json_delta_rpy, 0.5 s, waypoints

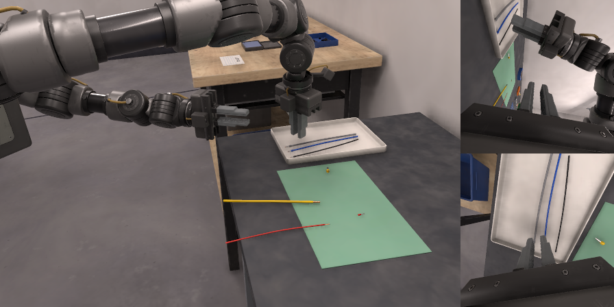R 658 -445 50, 12 6 -99, -25 -96 -9, 14. L 524 -377 124, 26 -97 0, 0 0 100, 14. Camera -179 -920 494, 68 57 -46, 61 -79 -8

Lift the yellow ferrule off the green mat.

{"right": {"position": {"x": -16.4, "y": -25.3, "z": 5.1}, "rotation": {"roll": -6.9, "pitch": 2.4, "yaw": 60.9}}, "left": {"position": {"x": 0.2, "y": 0.0, "z": -0.2}, "rotation": {"roll": 0.1, "pitch": 0.0, "yaw": 0.1}}}
